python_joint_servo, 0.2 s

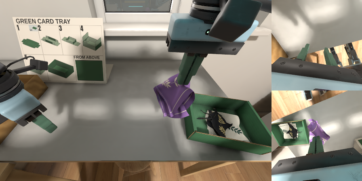R joints 150 31 -78 108 116 -105 -92, 432 -114 995, 1 0 -100, 10 100 0, 2. L joints 139 63 -81 134 109 -99 44, 377 252 883, -1 -1 -100, -50 -87 2, 50. Torso joints 248. Base. Head 0 46. Camera 242 0 1149, 70 0 -72, 0 -100 0
right.servo_j([2.613, 0.547, -1.364, 1.883, 2.031, -1.840, -1.609])
right.gripper.move(0.002)
left.servo_j([2.433, 1.097, -1.421, 2.336, 1.900, -1.734, 0.760])
left.gripper.move(0.050)
torso.move(0.248)
base.move(0.000, 0.000, 0.000)
head.move(-0.001, 0.799)

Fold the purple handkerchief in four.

right.servo_j([2.601, 0.626, -1.350, 1.908, 2.035, -1.871, -1.631])
right.gripper.move(0.003)
left.servo_j([2.433, 1.096, -1.422, 2.337, 1.899, -1.734, 0.760])
